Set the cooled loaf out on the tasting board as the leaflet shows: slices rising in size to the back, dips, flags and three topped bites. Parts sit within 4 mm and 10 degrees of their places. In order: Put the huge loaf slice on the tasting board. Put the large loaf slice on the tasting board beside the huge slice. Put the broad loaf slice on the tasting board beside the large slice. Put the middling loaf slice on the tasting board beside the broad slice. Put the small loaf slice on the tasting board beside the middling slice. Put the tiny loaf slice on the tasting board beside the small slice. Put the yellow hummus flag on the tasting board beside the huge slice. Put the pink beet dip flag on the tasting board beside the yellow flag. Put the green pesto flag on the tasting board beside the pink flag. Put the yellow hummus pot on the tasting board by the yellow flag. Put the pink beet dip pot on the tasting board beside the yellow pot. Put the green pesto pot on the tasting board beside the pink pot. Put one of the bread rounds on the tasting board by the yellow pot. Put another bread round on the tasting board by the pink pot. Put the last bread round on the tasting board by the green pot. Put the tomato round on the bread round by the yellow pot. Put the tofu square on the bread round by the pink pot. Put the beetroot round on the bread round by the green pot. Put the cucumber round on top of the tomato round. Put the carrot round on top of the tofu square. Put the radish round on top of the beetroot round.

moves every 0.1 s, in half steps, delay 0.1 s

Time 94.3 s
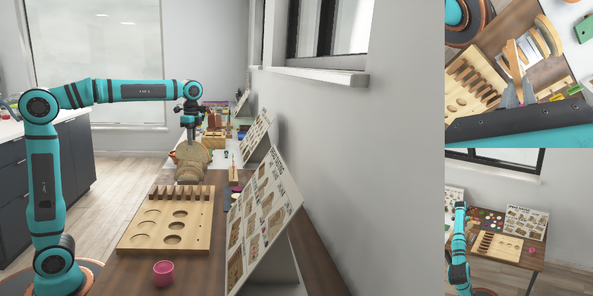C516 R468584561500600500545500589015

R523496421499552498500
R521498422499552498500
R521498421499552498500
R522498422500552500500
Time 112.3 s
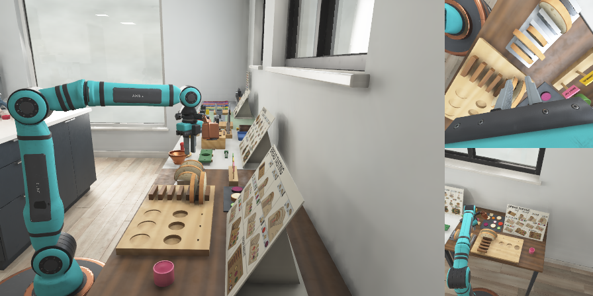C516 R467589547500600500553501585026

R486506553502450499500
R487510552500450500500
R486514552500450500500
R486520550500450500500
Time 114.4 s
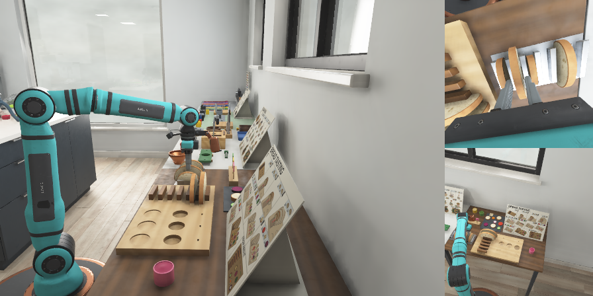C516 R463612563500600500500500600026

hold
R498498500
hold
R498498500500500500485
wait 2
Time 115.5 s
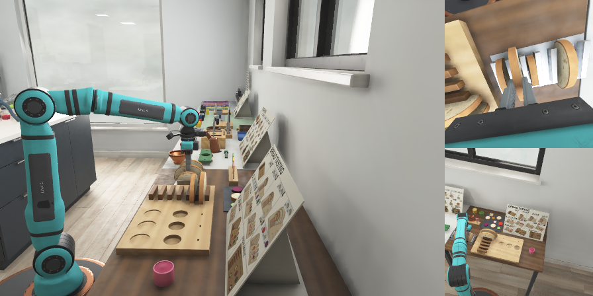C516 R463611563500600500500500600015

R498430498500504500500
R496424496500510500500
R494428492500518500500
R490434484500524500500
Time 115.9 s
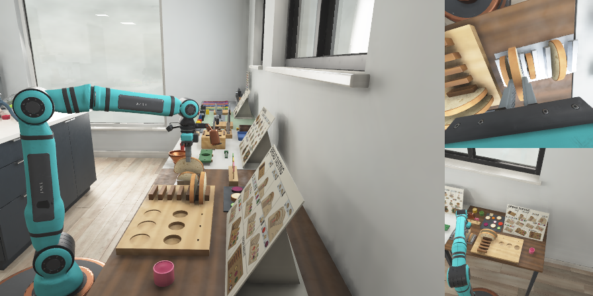C516 R463600563500600500503500600015

R487450481500522500500
R491468485500516500500
hold
hold
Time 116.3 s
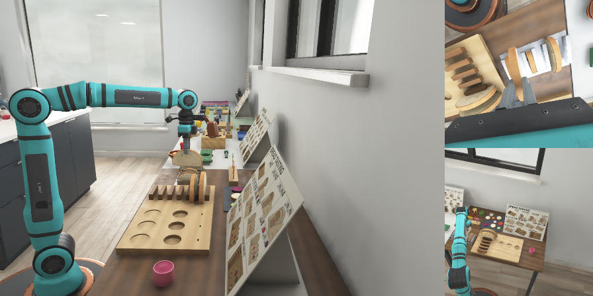C516 R461593560500600500514500599015

hold
hold
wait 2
R487498482500508500500
R479498465500520500500
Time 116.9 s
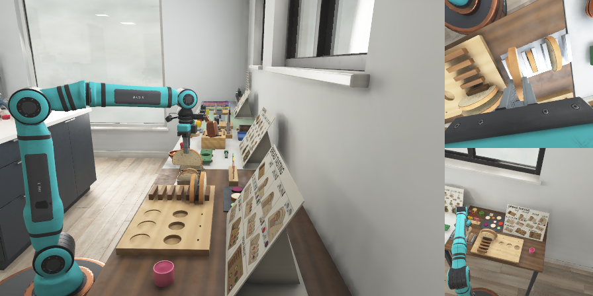C516 R461593560500600500516500599015

R470498450500532500500
R467498445500542500500
R466498444500548500500
R469498445500550500500
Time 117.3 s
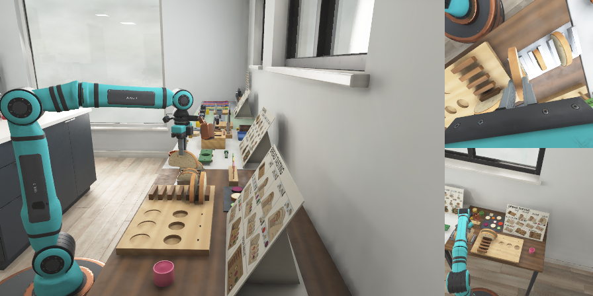C516 R457593552500600500536500593015

R470498443500552500500
R474496444500552500500
R480498440498552501500
R487498439498550501500
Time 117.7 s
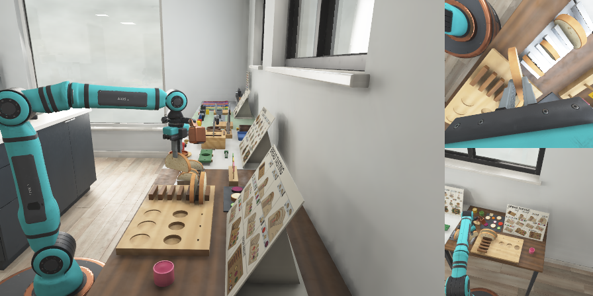C516 R453593543500600501561500579015

R495498438498550501500
R502498439500550500500
R509498439499552499500
R517498441498552499500
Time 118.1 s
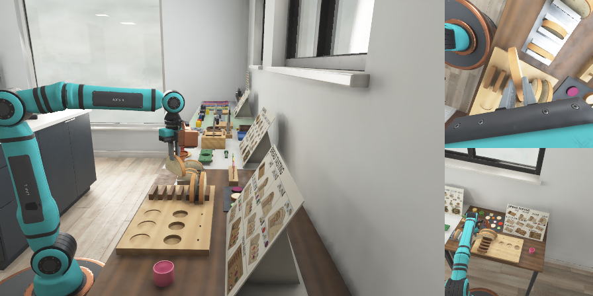C516 R453593533500600501581500559015

R524498443498552499500
R531498446500552500500
R534500448500550500500
R535504450500550500500
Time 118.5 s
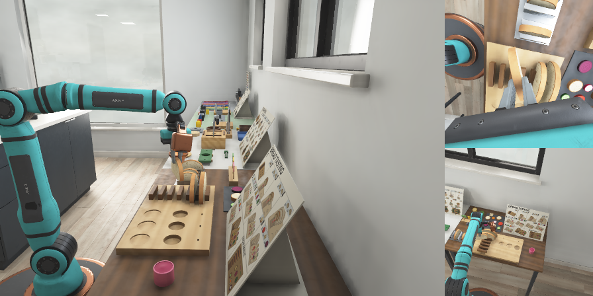C516 R457593524500600501594500534015

R535510451498550499500
R531516455498550499500
R527528461498542500500
R520538470500530500500
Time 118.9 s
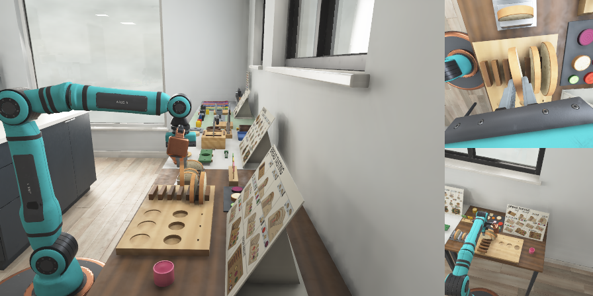C516 R463596517500600500600500507015

R511532483500518500500
R504518492
hold
hold
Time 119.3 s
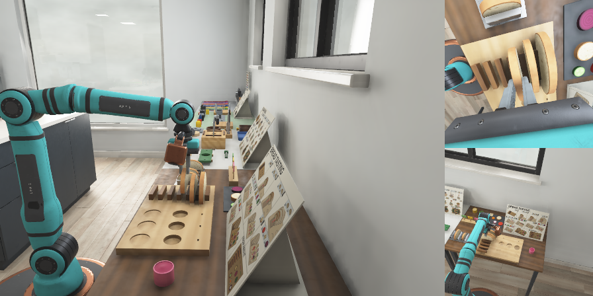C516 R465600514500600500600500499015

hold
R498502500
R498508500
R498522500
R498534500
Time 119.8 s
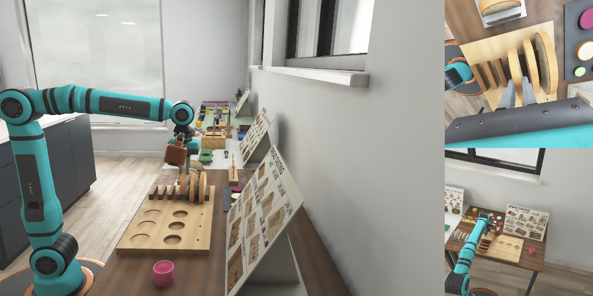C516 R465601514500600500600500499015

R498540500
R498538500
R496526500
hold
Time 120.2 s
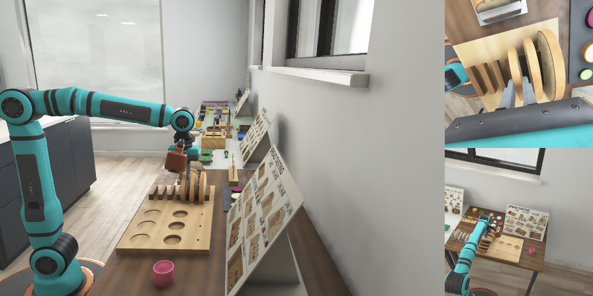C516 R465608514500600500600500499015

hold
hold
hold
R498498500500500500515
R498498500500500500511
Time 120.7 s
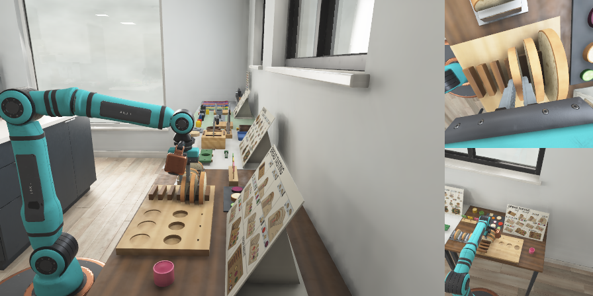C516 R464608514500600500600500499021

hold
hold
R498486500
R498464500
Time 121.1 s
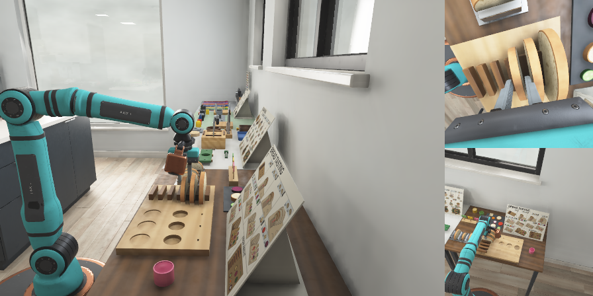C516 R464608514500600500600500499026

R498432502
R498402502500498500500
R498392514500488500500
R498398532500476500500
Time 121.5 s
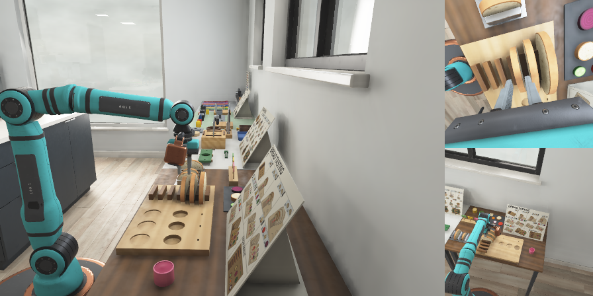C516 R465596515500600500600500500026

R498420554500462500500
R497444570500456500500
R496464580500450500500
R494478586500450500500
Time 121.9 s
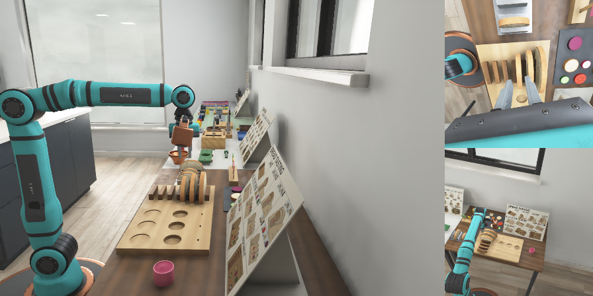C516 R464585524500600500597500523026

R496486589502448500500
R496494589502450501500
R496496588502448501500
R496498589500450500500
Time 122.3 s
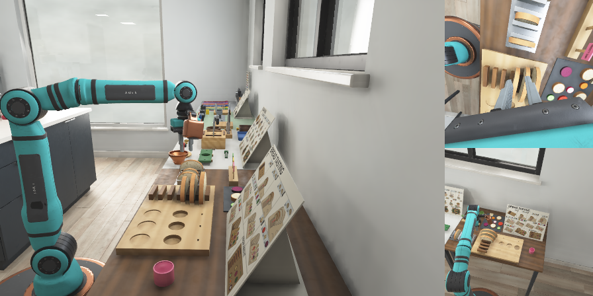C516 R464584539500600500587500549026

R495496589500448500500
R495498590501450498500
R494500589503450500500
R495502590503450500500
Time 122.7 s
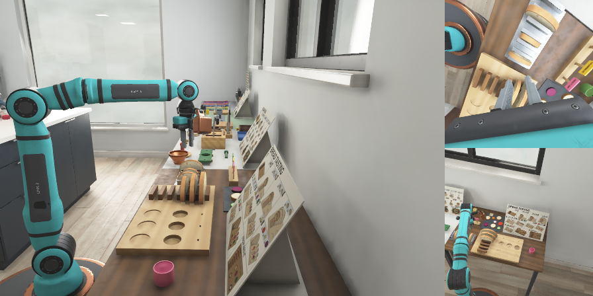C516 R464584553500600499570500572026

R496502588501448501500
R497506589500448500500
R495510588500450500500
R495514588502450499500
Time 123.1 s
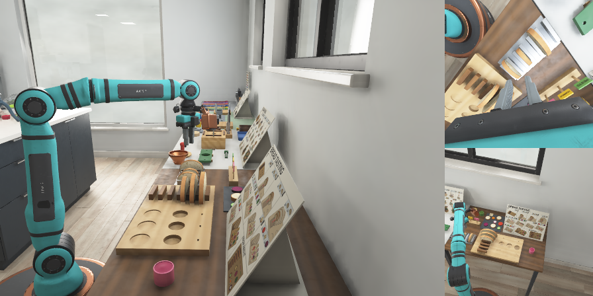C516 R463585567500600499547501589026

R497520585503450501500
R497526582502450499500
R498540577502450499500
R497554569502450499500
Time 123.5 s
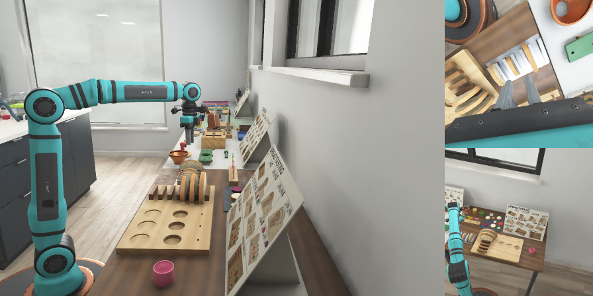C516 R463589581500600499520501598026

R495562554502458500500
R497564539502470500500
R497552520
R498532508
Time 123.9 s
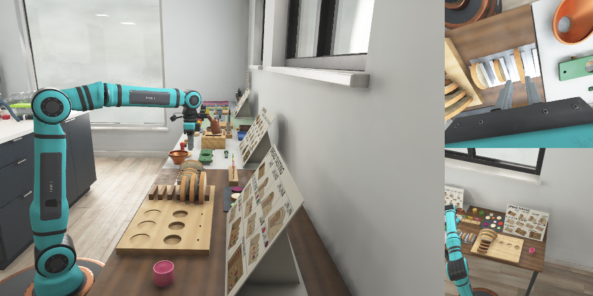C516 R463599588500600500501500600026

hold
R498502500500500500500
hold
hold
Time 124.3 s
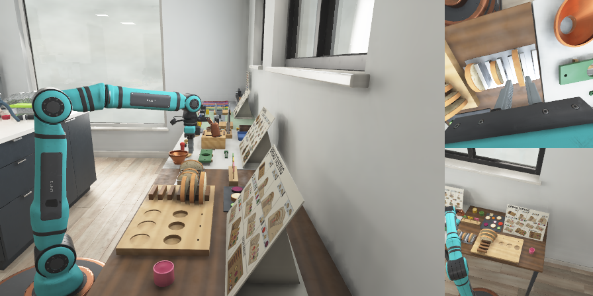C516 R463601589500600500500500600026

R498498498
hold
R498498496
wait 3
R498520498
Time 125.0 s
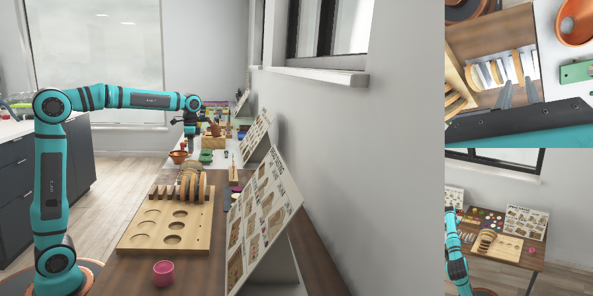C516 R463601589500600500500500600026

R498542500
R500558500
R500562500
R498554500
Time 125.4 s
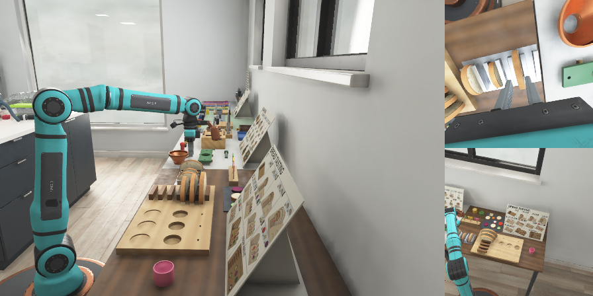C516 R463608589500600500500500600026

R498544498
R498528498
hold
hold
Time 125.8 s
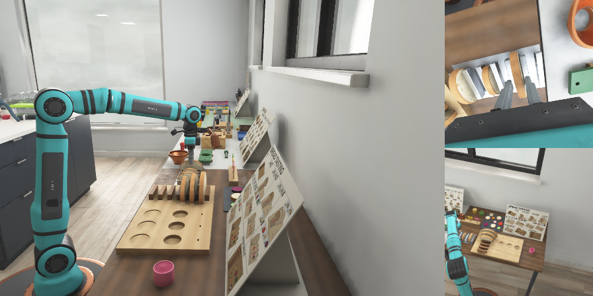C516 R463615589500600500500500600026

hold
hold
R498498500500500500485
hold
hold
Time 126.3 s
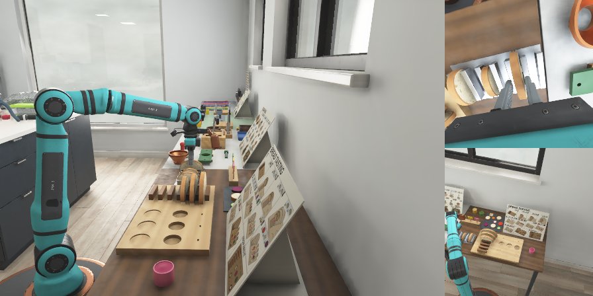C516 R463615589500600500500500600015

hold
R500494498
R500482498500500500495
R500466498
R498446498
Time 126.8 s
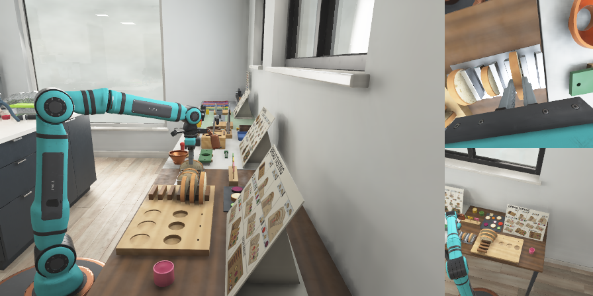C516 R463614589500600500500500600015

R498432498
R498416496500506500500
R498408492500514500500
R498414484500518500500
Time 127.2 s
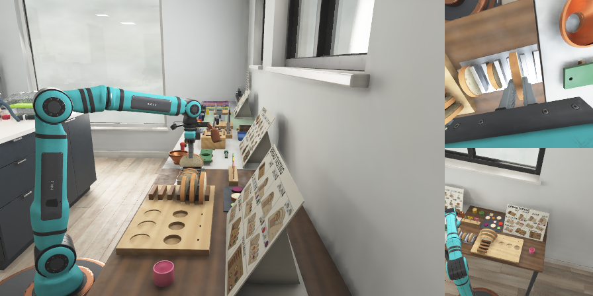C516 R463604589500600500502500600015

R497428478500518500500
R497452482500514500500
R497474488
hold
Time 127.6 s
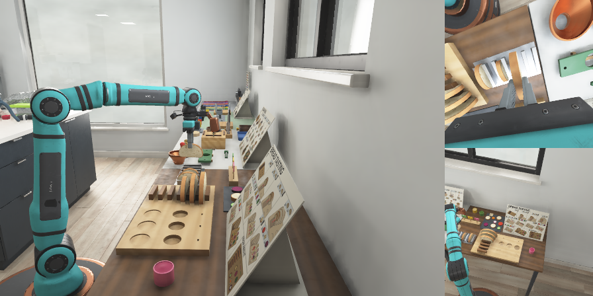C516 R463593586500600500511500599015

hold
hold
R496482484500506500500
R496468466500512500500
R493460444500526500500
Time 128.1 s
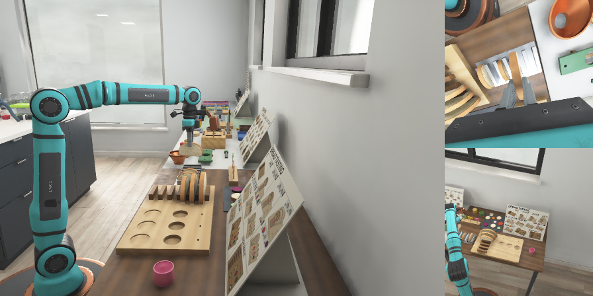C516 R463592585500600500513500599015

R492464428500536500500
R490474419500546500500
R490480412500548500500
R490486411500550500500
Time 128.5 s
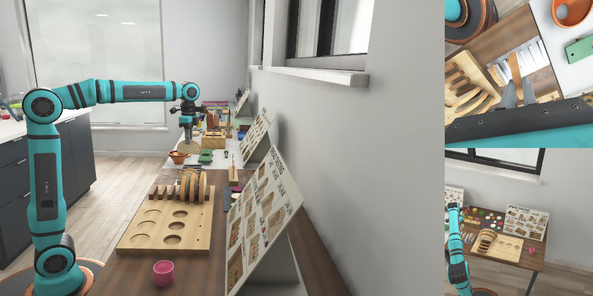C516 R462586574500600500533500595015

R490490412500550500500
R489494410498550501500
R490494412497550499500
R490496411497550499500
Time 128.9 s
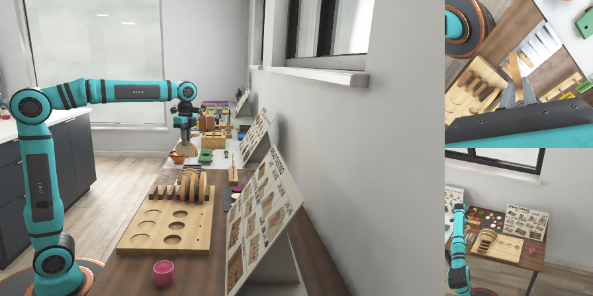C516 R460585560499600501557500582015

R490498410499550498500
R489498411500550500500
R490500411500548500500
R489504411499548502500
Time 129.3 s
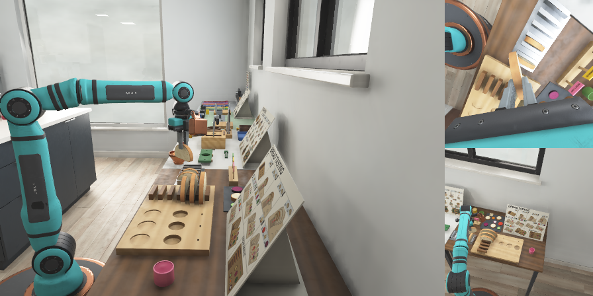C516 R459585546500600501578500563015

R489508412497550500500
R489512411498550499500
R489518414498550499500
R491524416500550500500
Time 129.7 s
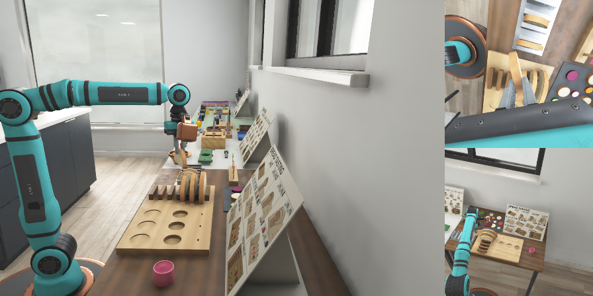C516 R458587532500600501592500539015

R490532421500550500500
R491546428498548499500
R492558437498546500500
R493564454498534500500
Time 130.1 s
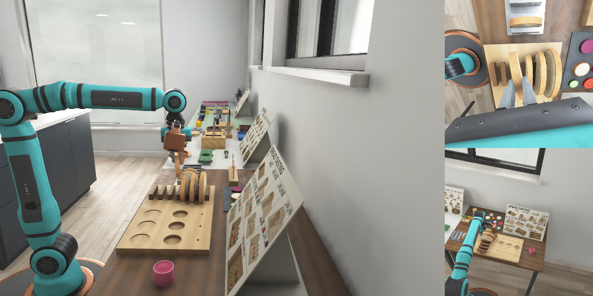C516 R456593519500600501599500513015

R495560471498522500500
R497540486
hold
R498506498500502500500
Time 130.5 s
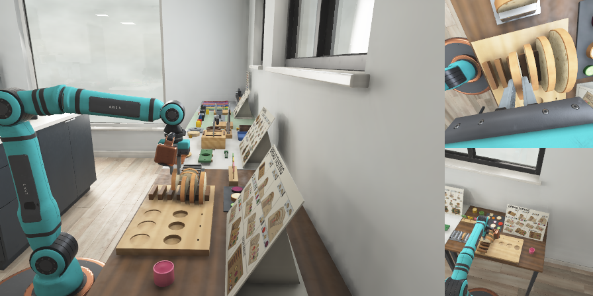C516 R456602515500600500600500500015

hold
hold
hold
hold
R498498502
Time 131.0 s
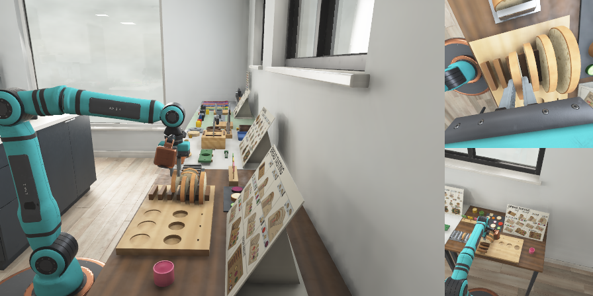C516 R456602514500600500600500499015

hold
R498498504
hold
hold
hold
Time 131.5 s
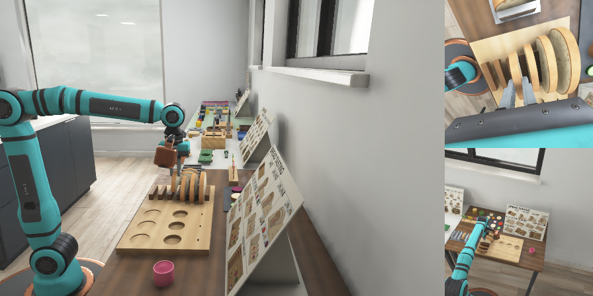C516 R456602515500600500600500499015

hold
R498502498
R498508498
R496522498
R498534500
R498540500
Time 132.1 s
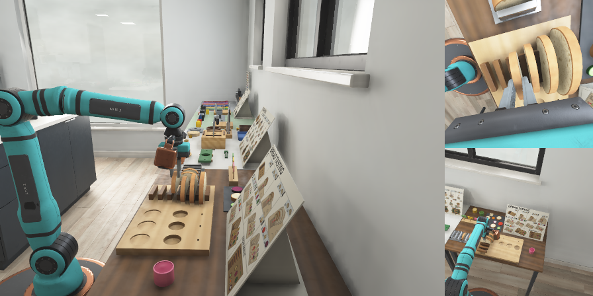C516 R456605515500600500600500499015

R498538500
R498526500
hold
R498504500
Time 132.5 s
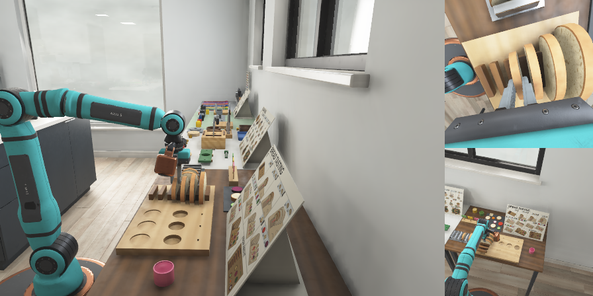C516 R456610515500600500600500499015

hold
hold
hold
R498498500500500500514
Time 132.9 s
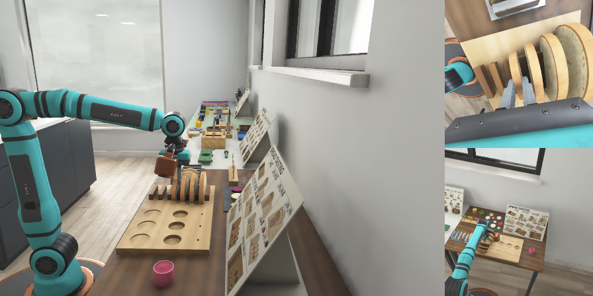C516 R456611515500600500600500499015

R498498500500500500511
hold
hold
R498486500
R498464500
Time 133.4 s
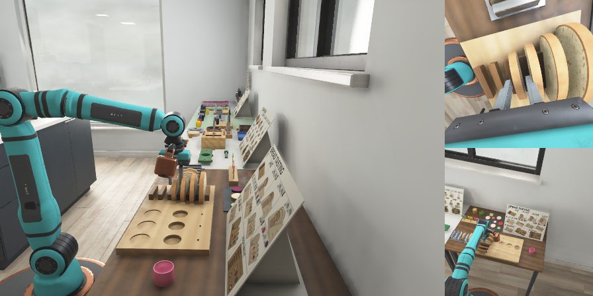C516 R456611515500600500600500499029

R498440500500500500507
R498422500
R498424508500492500500
R500436520500480500500
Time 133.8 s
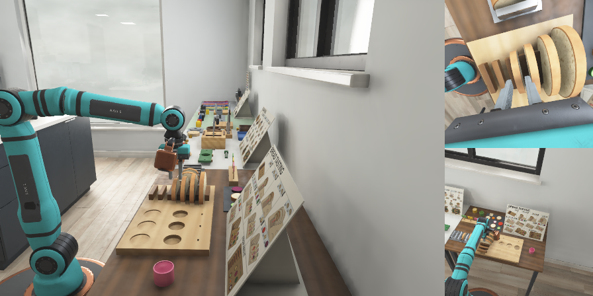C516 R456602515500600500600500499026

R502454532500466500500
R507470538500458500500
R507482543500452500500
R506488545500450500500
